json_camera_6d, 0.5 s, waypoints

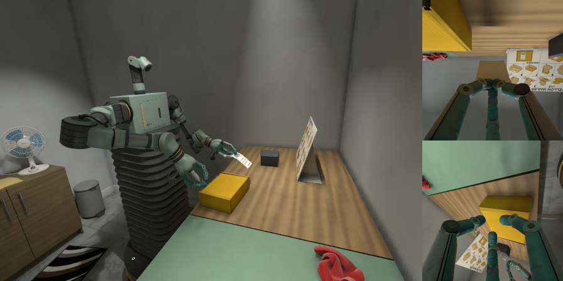R -37 180 835, 62 73 29, -28 -13 95, 30, tips 0 -23 146, 20 11 147, -20 11 147. L 132 81 1116, 85 42 -31, 25 19 95, 0, tips 0 7 146, 6 -3 146, -7 -4 147. Base. Camera 561, -7 -96 -28
{"right": {"position": [-0.037, 0.180, 0.835], "rotation": [-0.730, 0.671, -0.127, -0.285, -0.130, 0.950], "gripper": 0.030, "thumb": [0.000, -0.023, 0.146], "index": [0.020, 0.011, 0.147], "middle": [-0.020, 0.011, 0.147]}, "left": {"position": [0.132, 0.081, 1.116], "rotation": [-0.458, 0.888, -0.054, 0.252, 0.187, 0.949], "gripper": 0.000, "thumb": [0.000, 0.007, 0.146], "index": [0.006, -0.003, 0.146], "middle": [-0.007, -0.004, 0.147]}, "base": [0.000, 0.000, 0.000]}

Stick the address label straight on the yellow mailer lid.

{"right": {"position": [0.000, 0.186, 0.838], "rotation": [-0.642, 0.372, -0.671, -0.726, -0.012, 0.688], "gripper": 0.031, "thumb": [0.000, -0.024, 0.146], "index": [0.020, 0.011, 0.147], "middle": [-0.020, 0.012, 0.147]}, "left": {"position": [0.029, 0.141, 0.958], "rotation": [-0.473, 0.881, -0.032, 0.293, 0.192, 0.937], "gripper": 0.000, "thumb": [0.000, -0.003, 0.141], "index": [-0.008, 0.005, 0.137], "middle": [0.007, 0.004, 0.138]}, "base": [0.000, 0.000, 0.000]}
